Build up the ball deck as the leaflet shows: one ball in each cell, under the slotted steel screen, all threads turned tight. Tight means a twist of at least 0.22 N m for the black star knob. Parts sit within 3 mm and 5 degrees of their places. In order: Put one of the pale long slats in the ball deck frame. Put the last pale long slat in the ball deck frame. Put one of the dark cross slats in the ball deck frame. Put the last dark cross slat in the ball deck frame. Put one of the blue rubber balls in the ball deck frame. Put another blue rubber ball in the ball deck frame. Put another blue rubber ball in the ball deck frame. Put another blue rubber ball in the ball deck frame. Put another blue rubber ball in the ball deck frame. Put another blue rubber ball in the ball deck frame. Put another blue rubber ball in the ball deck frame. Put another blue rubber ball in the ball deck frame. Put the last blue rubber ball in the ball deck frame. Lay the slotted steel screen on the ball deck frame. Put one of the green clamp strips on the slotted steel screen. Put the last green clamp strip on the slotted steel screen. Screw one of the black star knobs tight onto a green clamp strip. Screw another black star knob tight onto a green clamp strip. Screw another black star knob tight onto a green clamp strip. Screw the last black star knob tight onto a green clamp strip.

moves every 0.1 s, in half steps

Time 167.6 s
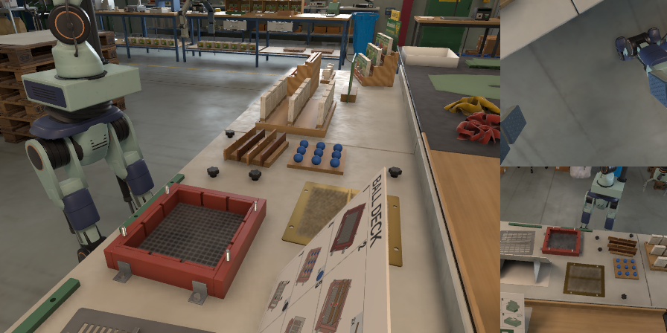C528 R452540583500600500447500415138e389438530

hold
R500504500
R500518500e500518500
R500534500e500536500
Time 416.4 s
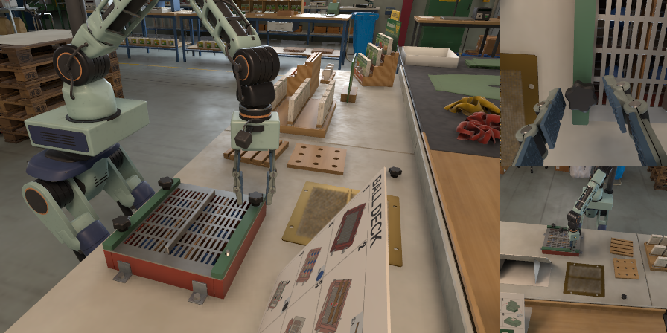C528 R500603413501600501400501491050e450489469

R501500502499386498500
R501500502499384498500
R499500498500382500500
R500498500500382500500
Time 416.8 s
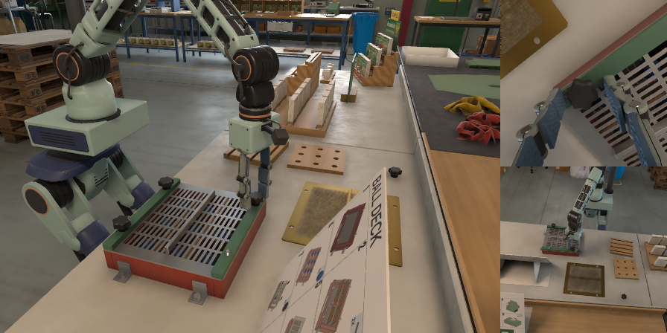C528 R500603413500600500443500418050e446487464

R503500501502386499500
R500500500502386499500
R500500500499382498500
R500500500499382498500e482496478
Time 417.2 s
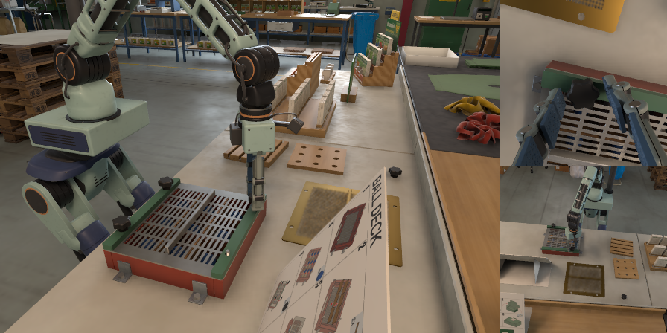C528 R500603413501600500527500404050e441486457

R500498500499386498500
R500500500500384500500
R500500500500384500500
R503500501499384498500
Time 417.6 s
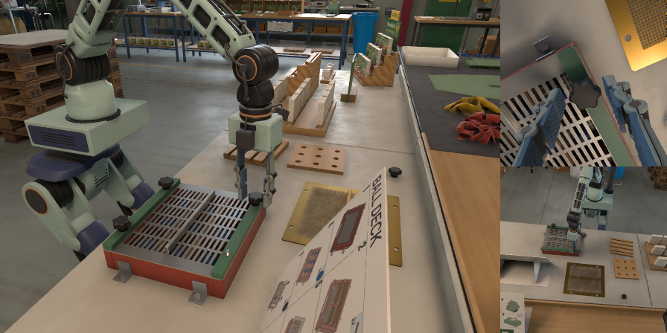C528 R500603413500600500592500460050e437486452

R500500500501386497500
R500500500500384500500
R500500500499382498500
R501500502499382498500
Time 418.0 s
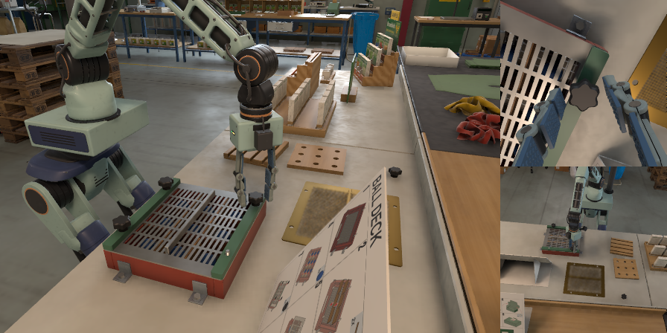C528 R500603413501600500590499544050e433487445

R500500500499392498500
R502500499500434500500
hold
hold
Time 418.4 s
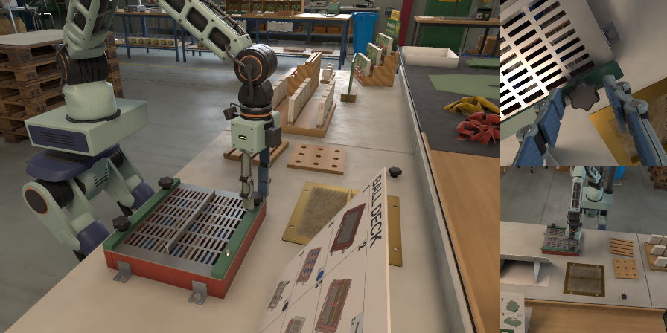C528 R500603413501600500555499583050e430488441

R498500501
R498500501500500500460
R500500500500500500460
R500500500500500500460
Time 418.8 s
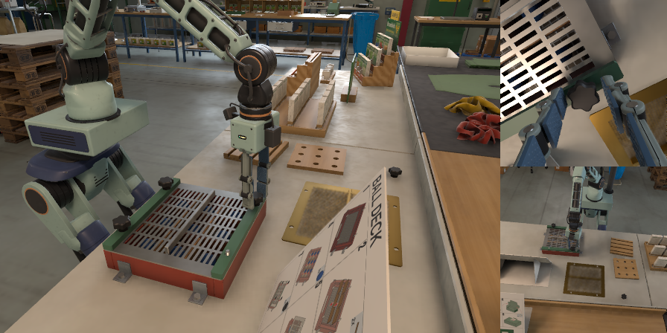C528 R500603413501600500555499583041e430488441

R500500500500500500460
hold
hold
R500500500500508500500
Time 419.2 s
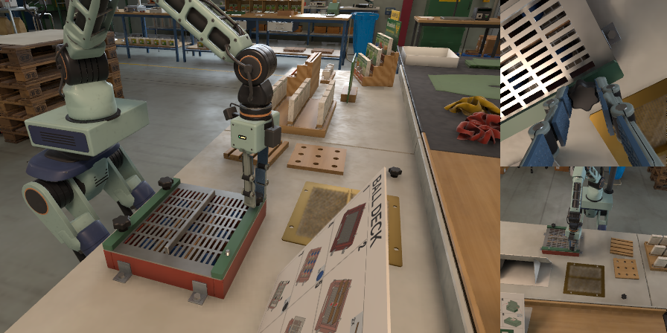C528 R500603413500600500555500583031e430488441

R500500500502546499500
R500500500502588499500
R498500501501606502500
R498500501501610502500
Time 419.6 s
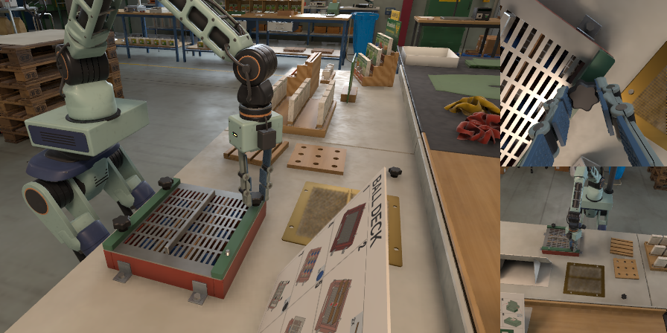C528 R500603413501600501591499543031e433487445

R498502501501610502500
R498502501501608502500
R497502499501608502500
R497502499502610504500
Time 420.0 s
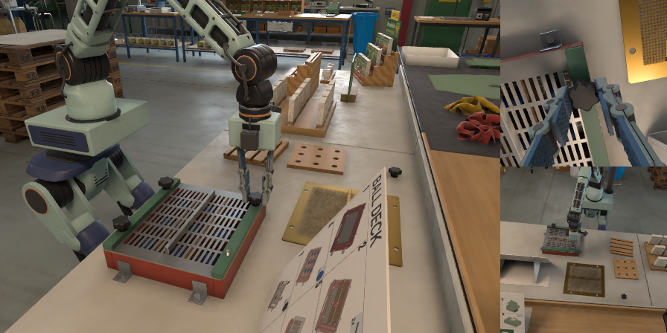C528 R500603413502600500592498462031e436485451

R497502499502612504500
R496502500502608504500
R496502500502610504500
R496502500504610503500
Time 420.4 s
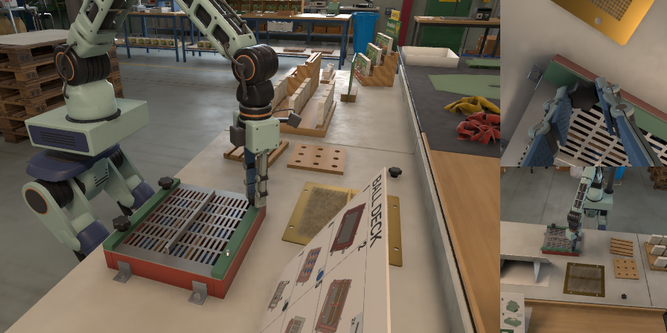C528 R501602413501600500534499406031e440485457

R496502500504610503500
R496502500504610503500
R496502500501610502500
R496502500501608502500
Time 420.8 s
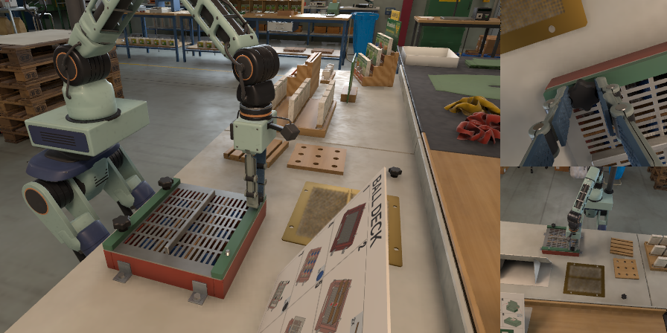C528 R501602413501600500453501412031e444486462

R496502500503610501500
R494502501503610501500e523512528
R494502501501610502500
R494504501501610502500
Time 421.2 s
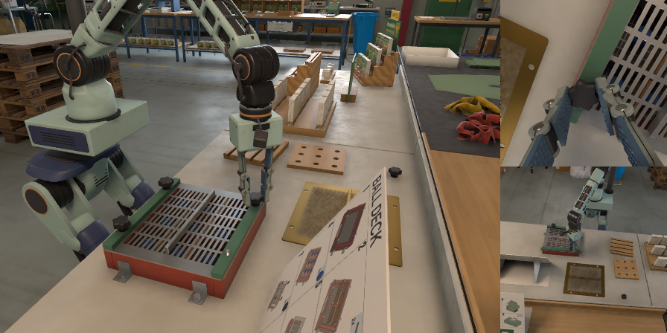C528 R501602413502600500403502475031e449488469

R494504501501608502500
R496504500502610504500
R496504500504612503500
R496504500501606502500
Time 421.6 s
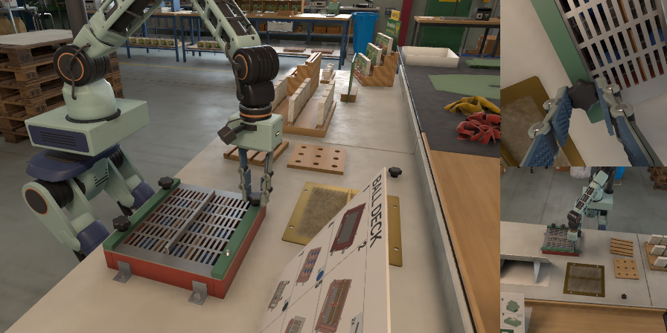C528 R501602413502600500417501555031e453491474

R496504500501588502500
R496504500502568504519
R496504500502536504500
R496502500501512502500
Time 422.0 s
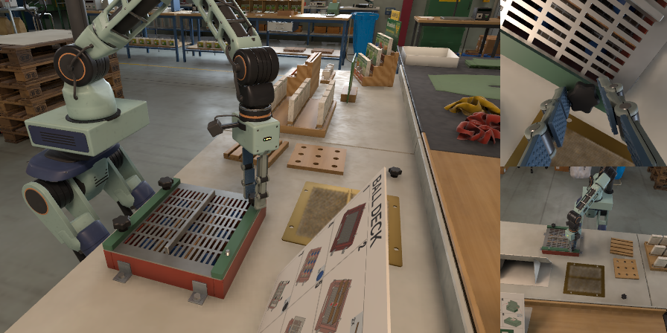C528 R500603413501600501453500588042e455494477

hold
R500500500500492500500
R502500499500450500500
R502500499500406500500
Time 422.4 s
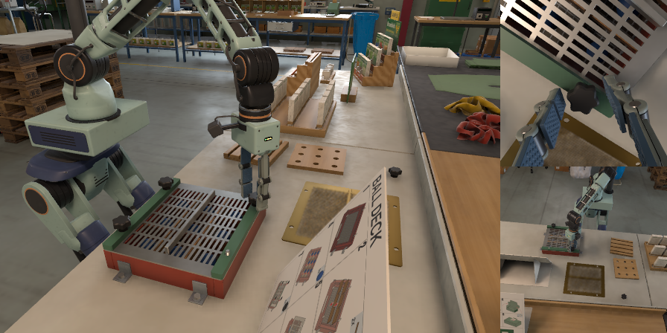C528 R500603413501600501440500580050e454493476

R500500500499388498500
R501500502499384498500e482484478
R501498502500382500500
R501500502500382500500
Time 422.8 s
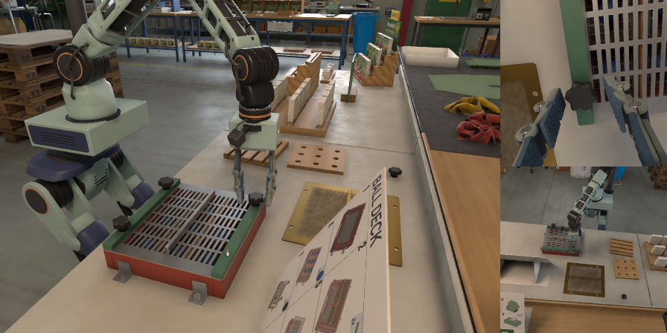C528 R500603413501600500400501507050e450489471

R500500500502384499500
R500500500502386499500
R500500500500384500500
R500500500499384498500
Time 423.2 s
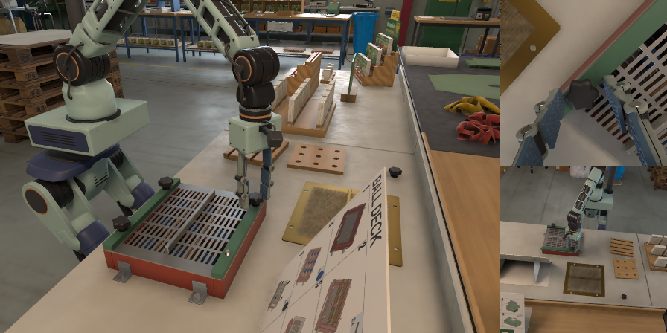C528 R500603413500600501431501427050e446487464

R500500500499384498500
R500500500500382500500
R500500500500384500500
R502498499502384499500e483498475
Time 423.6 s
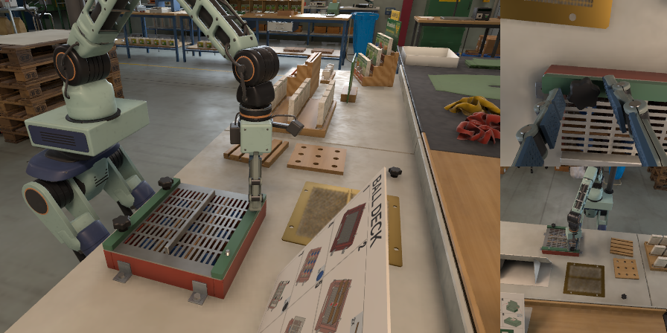C528 R500603413500600500512500401050e441486458

R500498500501386497500
R501500502499384498500
R500500500499382498500
R502500499499384498500
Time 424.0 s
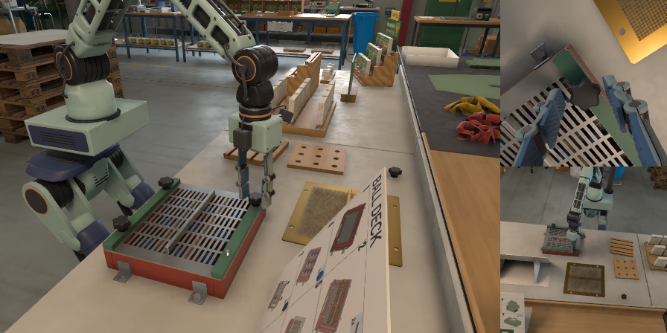C528 R500603413501600501584500445050e437486452

R500500500499384498500
R501500502500384500500
R500500500500382500500
R500500500499384498500
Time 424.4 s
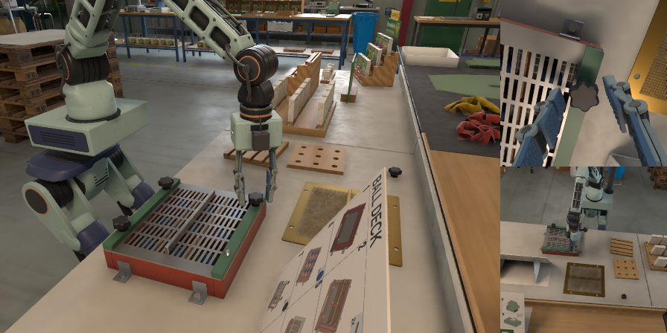C528 R500603413500600501595499531050e433487445

R500500500499386498500
R500500500499392498500
R502500499499434498500
R500500500500478500500
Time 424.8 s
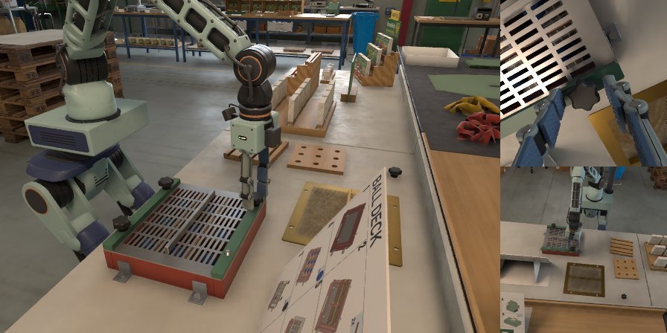C528 R500603413501600500551499586050e429488440

hold
hold
R500500500500500500460
R500500500500500500460
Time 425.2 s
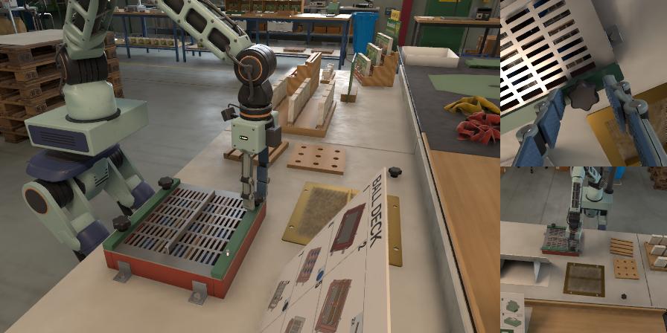C528 R500603413501600500550499587048e429488440

R500500500500500500460
R500500500500500500460
R500500500502500499468
hold
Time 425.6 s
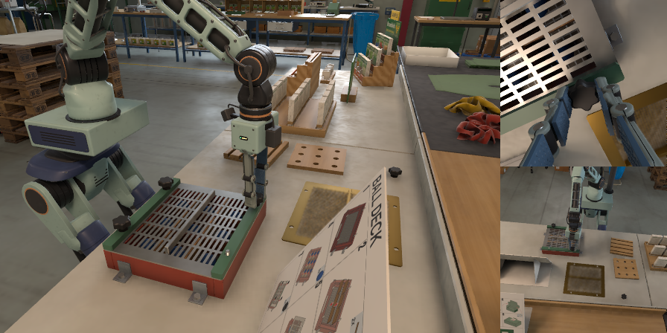C528 R500603413501600501550499587031e429489440

R500500500500508500500
R498500501500548500500
R498500501500590500500
R498500501501608502500
